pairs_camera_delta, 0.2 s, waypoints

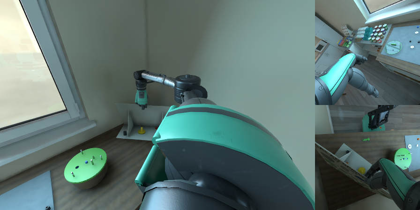R -82 3 790, 2 43 90, -3 90 -43, 0, tips 11 41 123, 17 54 125, 4 54 124, -10 43 56, -22 42 51. L -515 410 -179, -1 88 48, 99 -7 15, 96, tips 15 12 123, 21 -106 124, 4 -106 125, -13 -107 122, -28 -104 102. Base. Head -69 28. Camera 712, 1 -88 -48

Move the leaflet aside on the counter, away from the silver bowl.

R: position x=+0 y=-1 z=-1 rotation rx=+0.2 ry=+0.0 rz=+0.1 thumb thumb_x=+2 thumb_y=+32 thumb_z=-18 index index_x=+3 index_y=-17 index_z=-7 middle middle_x=+1 middle_y=-13 middle_z=-7 ring ring_x=-1 ring_y=+0 ring_z=+0 little little_x=+1 little_y=-1 little_z=+1 | L: position x=+0 y=+0 z=+0 | base forward=+0 left=+0 turn_left=+0.0 | head pan=+0.1 tilt=+0.0
